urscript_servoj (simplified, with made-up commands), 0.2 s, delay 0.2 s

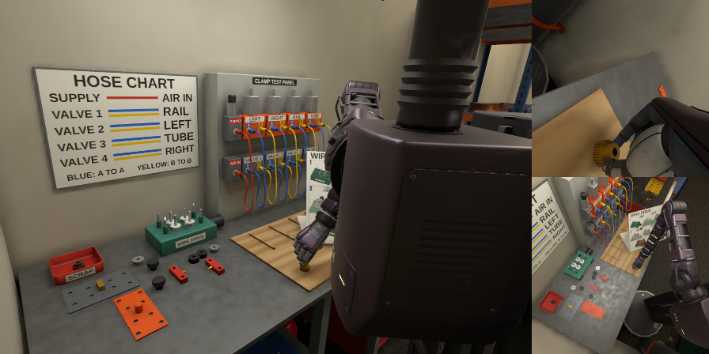R joints 29 113 -118 120 -125 -32 142, 116 -393 32, 25 -18 -95, 58 81 0, 7, tips 13 25 104, 13 52 105, 5 36 61, -8 34 54, -18 33 49. Torso joints 727. Base. Camera 203 325 497, 4 -95 -30, -100 -5 4
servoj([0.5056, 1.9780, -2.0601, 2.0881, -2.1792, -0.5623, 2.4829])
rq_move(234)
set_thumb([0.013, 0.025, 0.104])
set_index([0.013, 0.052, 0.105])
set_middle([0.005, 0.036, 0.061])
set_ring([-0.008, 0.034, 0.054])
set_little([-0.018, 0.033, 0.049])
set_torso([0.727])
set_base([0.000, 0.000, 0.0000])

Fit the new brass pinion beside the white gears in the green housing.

servoj([0.4886, 1.9976, -2.0408, 2.1020, -2.1923, -0.5623, 2.4975])
rq_move(255)
set_thumb([0.014, 0.029, 0.104])
set_index([0.014, 0.047, 0.105])
set_middle([0.005, 0.036, 0.058])
set_ring([-0.008, 0.034, 0.051])
set_little([-0.018, 0.034, 0.046])
set_base([0.000, 0.000, 0.0002])
